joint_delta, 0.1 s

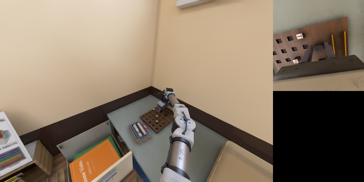R joints 17 88 -91 36 -84 78 -40, 970 49 837, 11 16 -98, 85 -53 0, 40. Torso joints 609. Base. Camera 255 32 1427, 82 30 -49, 35 -94 0

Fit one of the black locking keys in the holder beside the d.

R500500500500500500500460 B500500500
